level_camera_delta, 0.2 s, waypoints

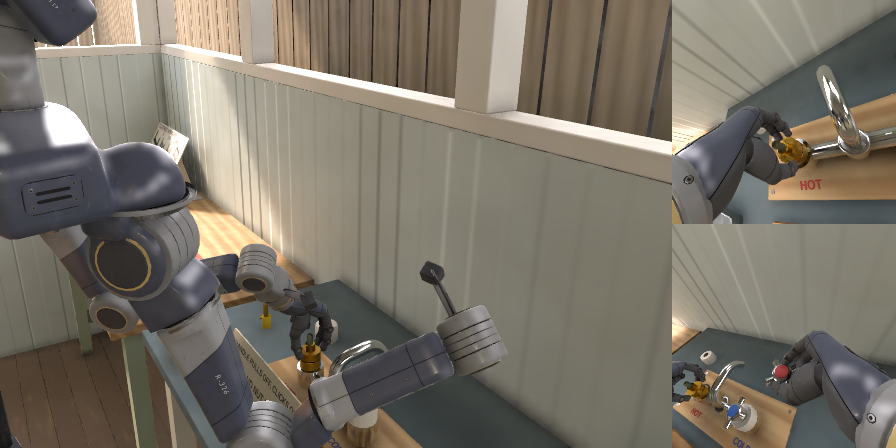R 159 520 824, -42 70 57, 80 0 59, 12, tips 14 28 124, 15 64 125, 6 45 62, -10 43 55, -22 42 51. L -53 648 1034, 0 100 0, -67 0 -74, 39, tips 14 -20 124, 26 -73 125, 6 -74 126, -10 -43 56, -22 -42 51. Base. Camera 740, 0 35 94, 100 0 0

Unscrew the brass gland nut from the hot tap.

R500499500500500500488t505537484i508461478m500500500r500500500l500500500 L500500500500548500513t501507499i499494500m500493500r500502504l500501504 B500500500
